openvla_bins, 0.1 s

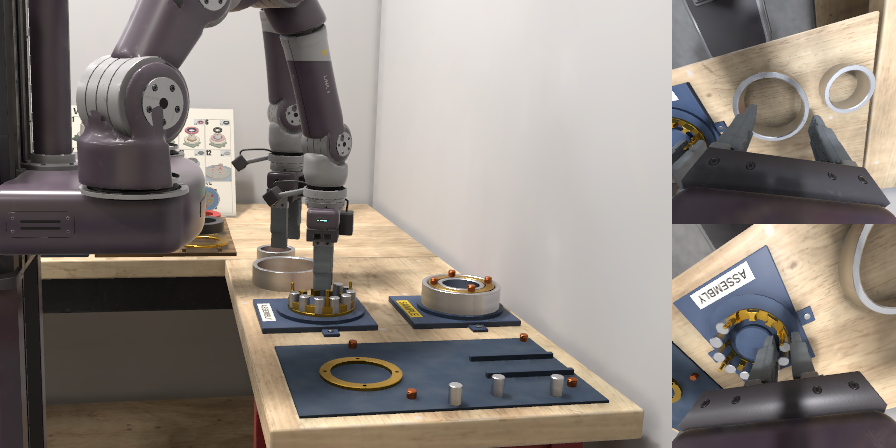R -21 91 1310, -3 98 20, 7 -19 98, 22. L -91 23 1475, -4 98 19, 22 -18 96, 73. Base. Camera 390, 4 -98 -19

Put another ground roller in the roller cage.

129 120 127 128 128 128 59 128 128 128 128 128 128 199 128 128 128
